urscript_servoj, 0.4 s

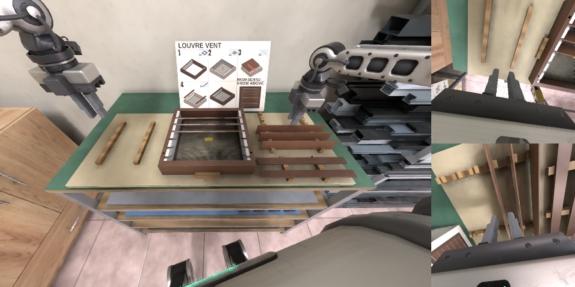R joints 113 72 -121 95 -85 79 -53, 432 -422 100, 3 0 -100, -96 29 -3, 22. L joints 113 33 -112 78 -69 86 24, 522 194 200, 0 0 -100, -29 -96 0, 20. Torso joints 391. Base. Head -17 49. Camera 115 -23 441, 63 -19 -75, -29 -96 0
servoj([1.9639, 1.2625, -2.1101, 1.6547, -1.4791, 1.3711, -0.9250]) # right
rq_move(204) # right
servoj([1.9780, 0.5734, -1.9496, 1.3607, -1.2055, 1.5012, 0.4172]) # left
rq_move(208) # left
set_torso([0.391])
set_base([0.000, 0.000, 0.0000])
set_head([-0.2990, 0.8490])

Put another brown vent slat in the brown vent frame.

servoj([1.9728, 1.2453, -2.1566, 1.5983, -1.4498, 1.3668, -0.9772]) # right
servoj([1.9760, 0.5727, -1.9505, 1.3607, -1.2066, 1.4995, 0.4175]) # left
set_torso([0.392])
set_base([0.000, 0.000, -0.0003])
